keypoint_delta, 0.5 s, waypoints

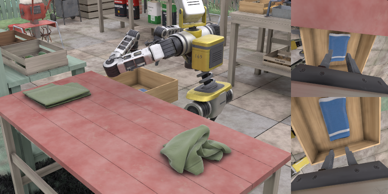R 35 740 2239, -20 97 10, -65 -21 73, 35. L -119 718 2098, -16 97 17, -56 -23 80, 42. Base. Camera 1609, -1 40 92, 100 3 0

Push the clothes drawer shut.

R522506548481492466489502459 L495467507513505502497499481 B500500500
